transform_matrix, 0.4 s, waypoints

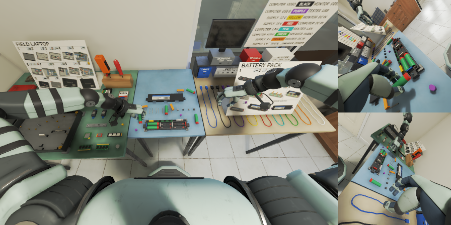R 445 -270 165, -1 1 -100, 35 94 0, 24, tips 12 21 105, 20 58 105, 5 57 105, -8 34 55. L 432 164 54, 3 0 -100, -27 96 -1, 13, tips 12 -27 105, 21 -52 106, 5 -53 105, -8 -35 48. Base. Head 0 58. Camera 122 0 608, 53 0 -85, 0 -100 0
right matrix: -0.938 0.345 -0.009 0.445 0.345 0.938 0.007 -0.270 0.011 0.004 -1.000 0.165; gripper: 0.024; thumb: 0.012 0.021 0.105; index: 0.020 0.058 0.105; middle: 0.005 0.057 0.105; ring: -0.008 0.034 0.055
left matrix: -0.962 -0.271 0.029 0.432 -0.271 0.963 0.001 0.164 -0.029 -0.007 -1.000 0.054; gripper: 0.013; thumb: 0.012 -0.027 0.105; index: 0.021 -0.052 0.106; middle: 0.005 -0.053 0.105; ring: -0.008 -0.035 0.048
base: 0.000 0.000 0.000
head: -0.001 1.014

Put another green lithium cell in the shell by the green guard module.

right matrix: -0.935 0.353 -0.009 0.446 0.353 0.935 0.007 -0.270 0.011 0.004 -1.000 0.164; index: 0.020 0.057 0.105
left matrix: -0.695 -0.715 0.073 0.425 -0.717 0.697 0.000 0.106 -0.051 -0.052 -0.997 0.054; gripper: 0.000; thumb: 0.014 -0.039 0.102; index: 0.019 -0.044 0.104; middle: 0.005 -0.048 0.103; ring: -0.008 -0.034 0.049
base: 0.000 0.000 -0.001
